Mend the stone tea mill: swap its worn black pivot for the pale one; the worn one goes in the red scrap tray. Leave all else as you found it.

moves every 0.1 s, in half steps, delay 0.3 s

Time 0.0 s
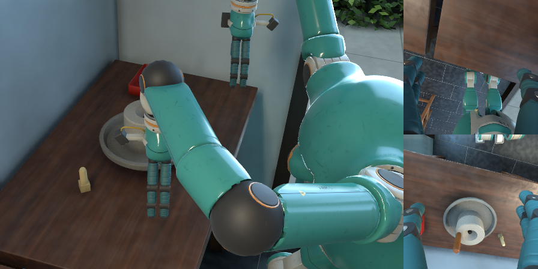C538 R530646502501600500500500400126t500425646i512574647m488574647e572595563 L489666418499600500499500600126t500575645i512426647m488426647e521615350

hold
B505502494
B517506481
B531511465
B541515455
B542515454
B533512463
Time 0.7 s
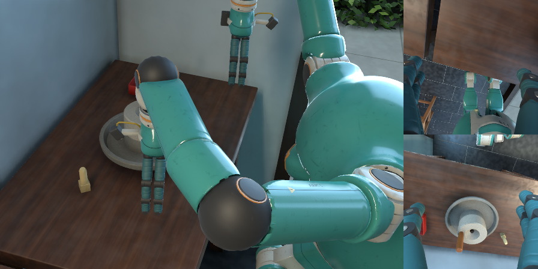C538 R528645504500600500495500400126t500425646i512574647m488574647e571595562 L482666422499600500505500600126t500575645i512426647m488426647e509615353

B518506480
hold
hold
hold
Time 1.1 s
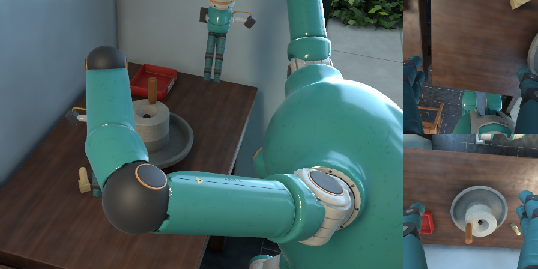C538 R518646507501600500484500401126t500425646i512574647m488574647e569595561 L463667430500600501515499599126t500575645i512426647m488426647e485615359

hold
hold
hold
hold
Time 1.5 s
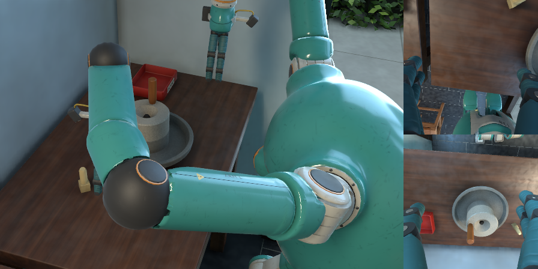C538 R519646507501600500484500401126t500425646i512574647m488574647e570595561 L465666431499600501515500599126t500575645i512426647m488426647e486615359

hold
R499500504
R496500513500500503500
R493498524499502504500e511510511
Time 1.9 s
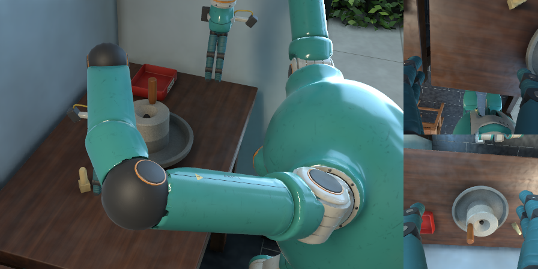C538 R519645507501600500484500401126t500425646i512574647m488574647e570595561 L465666431499600501515500599126t500575645i512426647m488426647e486615359

R490498535499502504500e516514516
R487498544499502507500e518522521
R483500554499502507500e518530527
R483504559499502507500e518536530
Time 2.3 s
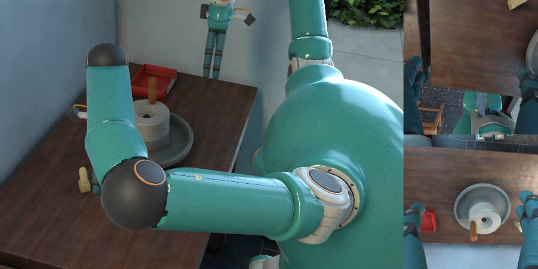C538 R518645512498600499483499401126t500425646i512574647m488574647e572597563 L465666431499600501515499599126t500575645i512426647m488426647e486615359

R483510565497502506500e516540533
R483516565497498506500e511546534
R482522564499496504500e504550533
R480530559499494501500e494554531
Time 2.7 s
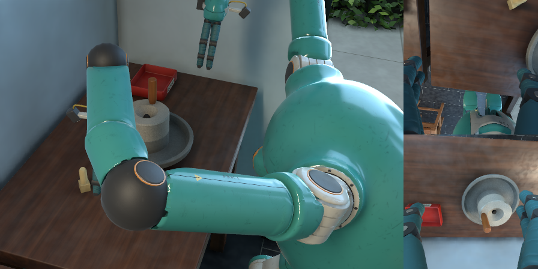C538 R514646524493600497482496402126t500425646i512574647m488574647e575605570 L465666431499600501515499599126t500575645i512426647m488426647e486615359

R477536551500492500500e489554528
R476540544501488499500e482552524
R475542534501486499500e472552520
R473542524503484497500e467546518
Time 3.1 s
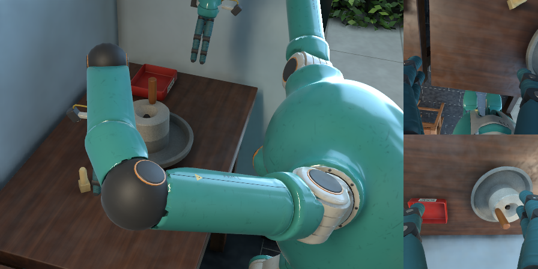C538 R509653537492600494487493401126t500425646i512574647m488574647e574618577 L465666431499600501515499599126t500575645i512426647m488426647e486615359

R473542518504484496500e465540513
R473538510504482496500e459536507
R475538503506482494500e459530504
R476528499506484497500e460522500
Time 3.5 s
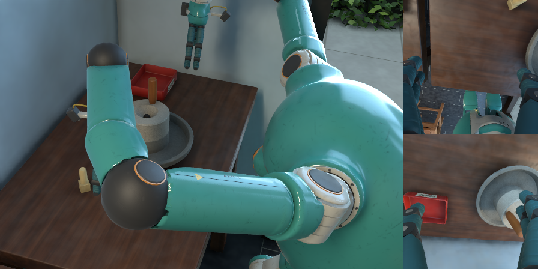C538 R504661543495600495498495400126t500425646i512574647m488574647e568628581 L465666431499600501515499599126t500575645i512426647m488426647e486615359

R480524497506486497500e467516499
R484518499504488496500e473514499
R489512497504492499500e482508499
R493508496503496500500e490502499
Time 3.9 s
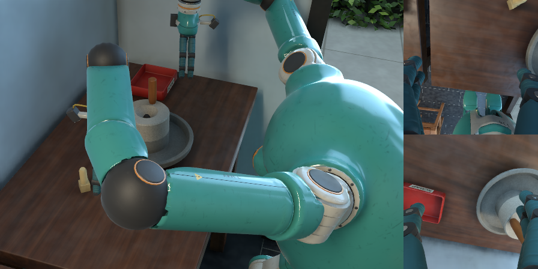C538 R498669543499600498511498401126t500425646i512574647m488574647e560633582 L465666431499600501515500599126t500575645i512426647m488426647e486615359

R497502500500498500500e496500499
hold
R500500500500500500500
hold
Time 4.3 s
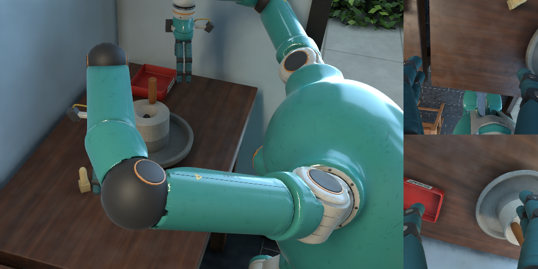C538 R497670543500600500515500401126t500425646i512574647m488574647e557634581 L465666431499600501515500599126t500575645i512426647m488426647e486615359

hold
Lt500504498i500496498m500496498
Lt500513492i500487493m500487493
Lt500521485i500478487m500478487
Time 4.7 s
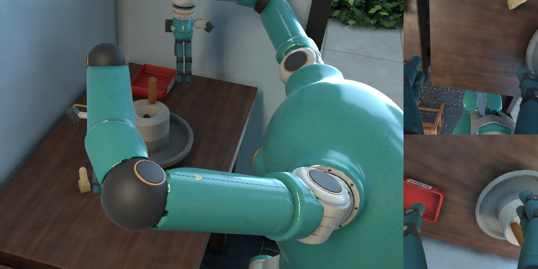C538 R497670543500600500515500401126t500425646i512574647m488574647e557635581 L465666431499600501515500599126t500575645i512426647m488426647e486615359

Lt500523482i500476484m500476484
hold
Lt500508493
hold
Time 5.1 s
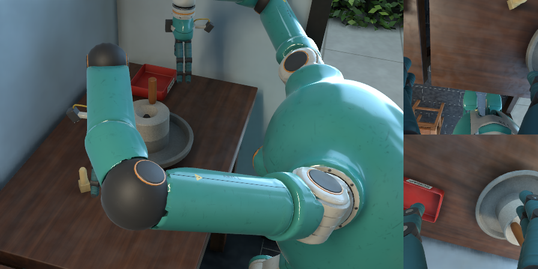C538 R497670543500600500515500401126t500425646i512574647m488574647e557635581 L465666431499600501515500599126t500594633i512407636m488407636e486615359

hold
Rt500503500i500497500m500497500 L503498517500490500500t500497503i500504503m500504503
Rt500512500i500489500m500489500 L506494537500480500500t500488510i500513508m500513508
Ri500488500m500488500 L510488561500468500500t500488510i500513508m500513508
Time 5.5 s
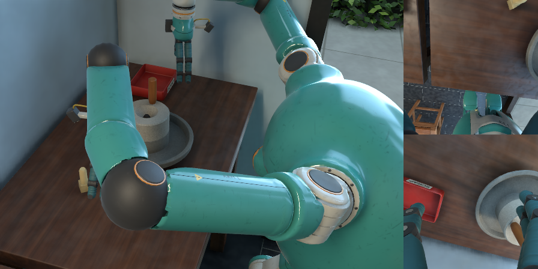C538 R497670543500600500515500401126t500425646i512574647m488574647e557635581 L465666431499600501514499599126t500602626i512399629m488399629e486615359

Rt500510499i500489499m500489499 L513484581500456500500t500487510i500512507m500512507
Rt500507499i500490499m500490499 L516484592499448499500t500489508i500507505m500507505
Rt500506500i500489500m500489500 L516482598500446500500t500495504e499472595
Rt500506500i500488500m500488500 L517482599500446500500t500495503i500504503m500504503
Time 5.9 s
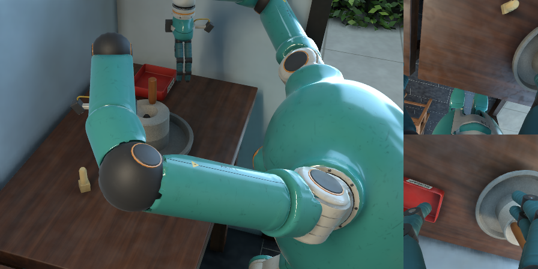C538 R497670543500600500515500401107t500437646i512561647m488561647e557635581 L467664443500600501492499600126t500590636i512411637m488411637e483613370

R501500499t500506500i500487500m500487500 L517484599500444500500t500499501i500501501m500501501
Rt500508500i500488500m500488500 L517490599500444500500t500493503i500505502m500505502
R500500500t500508500i500488500m500488500 L516492600500444503500t500499501i500503502m500503502
Rt500509500i500488500m500488500 L516496600501444501500t500495502i500506503m500506503
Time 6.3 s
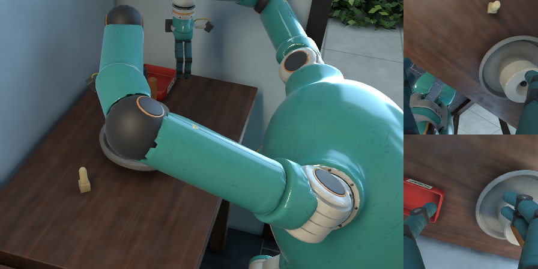C538 R497670543500600500515500401085t500445646i512547647m488547647e557635581 L470660464501600500452500588126t500583641i512416641m488416641e483608391

Rt500509500i500495500m500495500 L517500599501446501500t500491504i500509504m500509504
Rt500509500i500495500m500495500 L517502599500446500500t500502499i500499500m500499500
Rt500509500i500497500m500497500 L516506598500446500500i500497499m500497499
Rt500502500 L513526581500454500500
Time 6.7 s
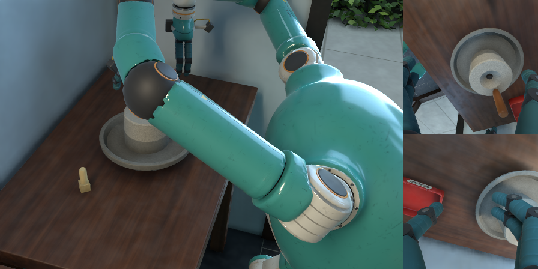C538 R497670543500600500515500401063t500455646i512534647m488534647e557635581 L474659486500600500420500561126t500577644i512422644m488422644e489607414

Rt500513498i500488498m500488498 L511548559499466499500
Rt500505500i500499500m500499500 L504562533500482497500
Rt500505500 L500566511501494496500
L499558501
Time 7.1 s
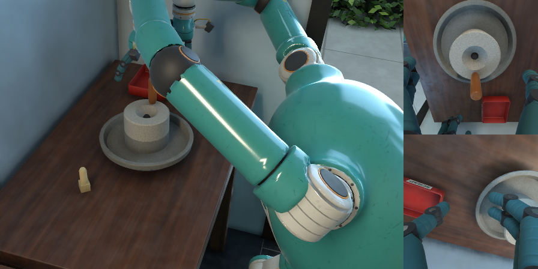C538 R497670543500600500515500401050t500463645i512530646m488530646e557635581 L477665504502600499405502530126t500582642i512419643m488419643e496613433

L500540500500500497500
L500520500
hold
hold
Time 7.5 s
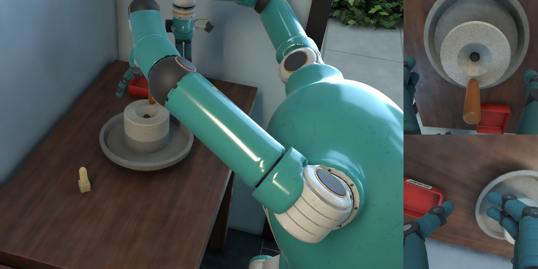C538 R497670543500600500515500401046t500468645i512531647m488531647e557635581 L477676505504600499404505527126t500583641i512419643m488419643e494619434

L500500500
L500502500t500493504i500505503m500505503
L494510500
L490520499t500494503i500506503m500506503
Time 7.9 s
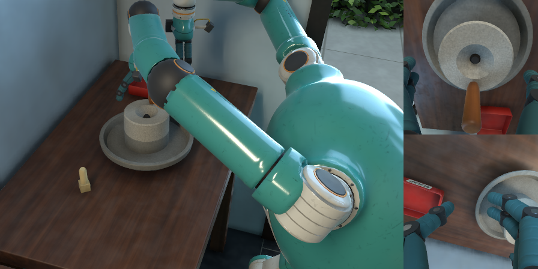C538 R497670543500600500515500401046t500468645i512531647m488531647e557635581 L477677505505600499404505527126t500583641i512419643m488419643e494620434

L490530499i500506502m500506502
L494534497t500498501i500506501m500506501
L499532499
L499524499t500497500i500505500m500505500
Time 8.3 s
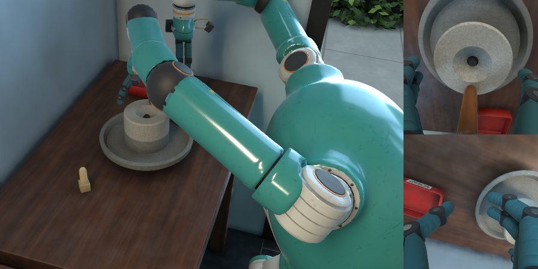C538 R497670543500600500515500401046t500468645i512531647m488531647e557635581 L475681505505600499404505527126t500575645i512425646m488425646e493622434

L500512500t500496500i500505500m500505500
Lt500496500i500505500m500505500
Lt500496500i500505500m500505500
Lt500496500i500499500m500499500
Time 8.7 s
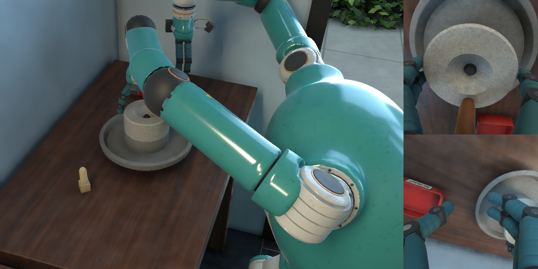C538 R497670543500600500515500401046t500468645i512531647m488531647e557635581 L475687505505600499404505527122t500572646i512433647m488433647e492624434

Lt500496500i500499500m500499500
Lt500496500
L500500500t500496500
Lt500495502i500506502m500506502
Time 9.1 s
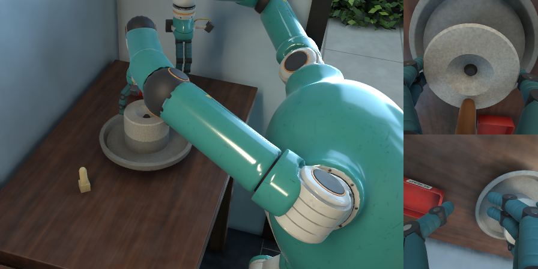C538 R497670543500600500515500401046t500468645i512531647m488531647e557635581 L475687505505600499404505527117t500567646i512433646m488433646e492624434

Lt500480503i500518503m500518503
Lt500465502i500529503m500529503
Lt500461500i500531502m500531502
Lt500460500i500531502m500531502
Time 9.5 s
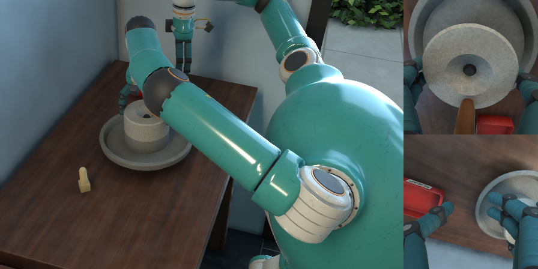C538 R497670543500600500515500401046t500468645i512531647m488531647e557635581 L475687505505600499404505527113t500565646i512434647m488435647e492624434

hold
hold
hold
hold
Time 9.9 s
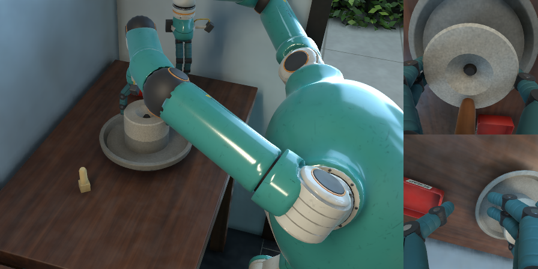C538 R497670543500600500515500401046t500468645i512531647m488531647e557635581 L475687505504600499404504528111t500564646i512436647m488436647e492624434

hold
L500496500
L500490500
L500484500
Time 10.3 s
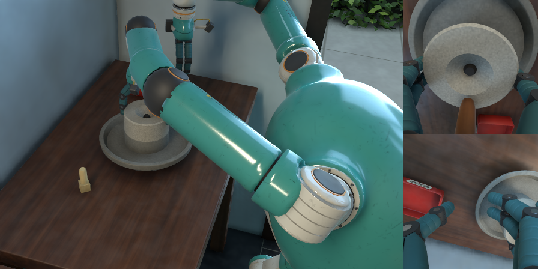C538 R497670543500600500515500401046t500468645i512531647m488531647e557635581 L475687505504600499404504528111t500564646i512436647m488436647e492624434

L500476500
L500466500
L500458500
L500446500
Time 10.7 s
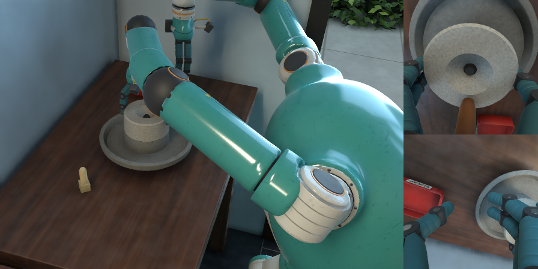C538 R497670543500600500515500401046t500468645i512531647m488531647e557635581 L475686505505600499404505528111t500564646i512436647m488436647e492624434

L500442500
L501448499
L501460499
L500474500
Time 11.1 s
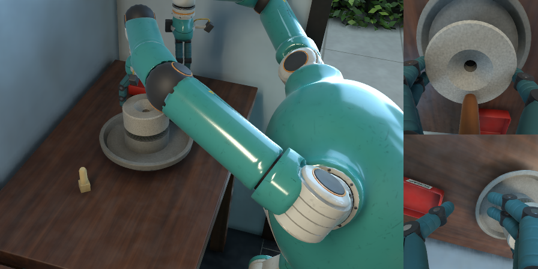C538 R497670543500600500515500401046t500468645i512531647m488531647e557635581 L474677505505600499404505527110t500564647i512436647m488437647e494620434

hold
L501490499
hold
L500488497
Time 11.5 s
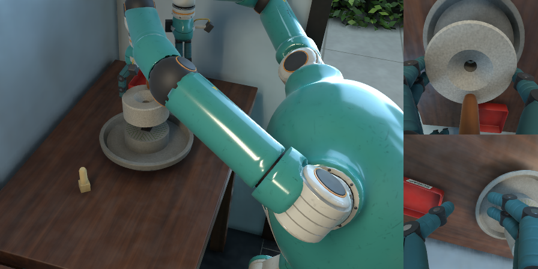C538 R497670543500600500515500401046t500468645i512531647m488531647e557635581 L475673505505600499404505527110t500564647i512436647m488437647e495619435

L499482493e501490496
L499476484e497482486
L494480460e482474459
R500500497 L493486436e467472431
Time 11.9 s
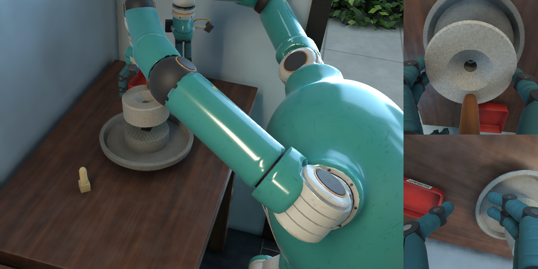C538 R497670543500600500515500401046t500468645i512531647m488531647e557635581 L474672505505600499404505527110t500564647i512436647m488437647e495618434

R494502486 L487490419e463472418
R486504472 L486490415e469474415
R476508453499500501500e448518490 L486490412e473480414
R467514436497500500500e434518482 L486492412499500499500e480482415
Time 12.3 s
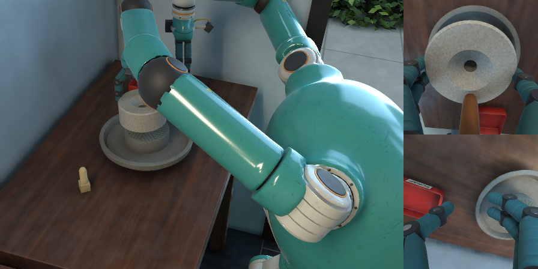C538 R496671542500600500515500401046t500468645i512531647m488531647e555635581 L472671493504600499404504527110t500564647i512436647m488437647e489613421

R460516424497500500500e424510475 L487490414e484488417
R458516421497500500500e424502469 L486488415e490488419
R458516421496500499500e425502465 L486488415e494490418
R458516421e426506460 L487488414e499490419
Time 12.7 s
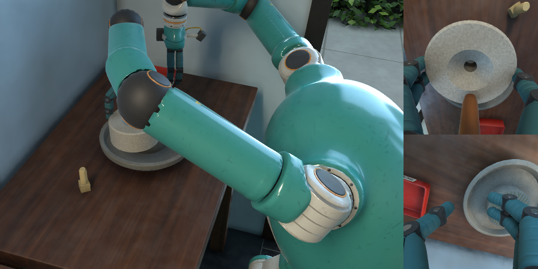C538 R489673529500600499515499401046t500468645i512531647m488531647e542639577 L469671474504600499404505527110t500564647i512436647m488437647e484610402

R460516424497500500500e436500459 L487490414e503494421
R466516435496500501500e449498463 L486490415e506498424
R479520459 L486490415e510498425
R493522482 L487488417e514498426
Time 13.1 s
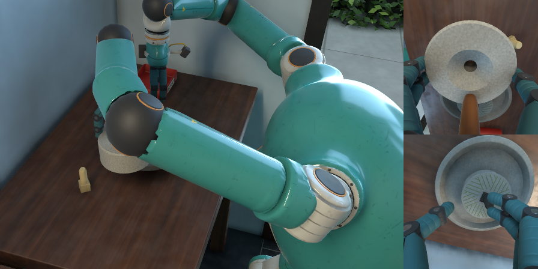C538 R480677512501600497515497401046t500468645i512531647m488531647e526639569 L466671455505600499404505527110t500564647i512436647m488437647e483608384

R500514494 L487490417e517502426
L487490417e520502429
R500500500 L487490417e523504432
L489488421e523506438
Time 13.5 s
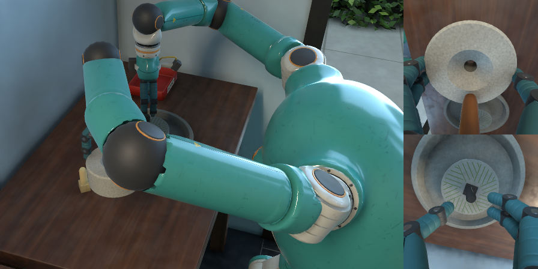C538 R477681506501600495515495401046t500468645i512531647m488531647e521641565 L463671436505600499404505527110t500564647i512436647m488437647e486609367

L490490436e520506452
L493488459e516500470
L497490480e508498486
Le503496497
